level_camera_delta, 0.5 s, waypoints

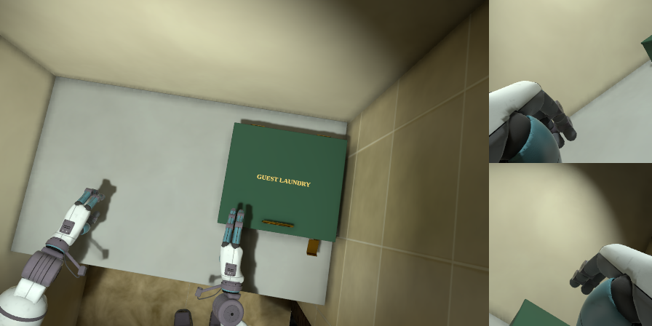R -36 1146 -31, 13 58 80, 9 -81 58, 116, tips 21 -13 152, 30 124 155, 6 124 155. L -504 1187 36, 13 91 41, -27 42 -86, 46, tips 21 -25 153, 30 -90 154, 6 -91 155. Base. Camera 1330, 0 99 15, 100 0 0

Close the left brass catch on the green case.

R502498508502500499485t501514503i500500500m500500500 L500501500500500500499t501501499i499500500m500501500 B500500500
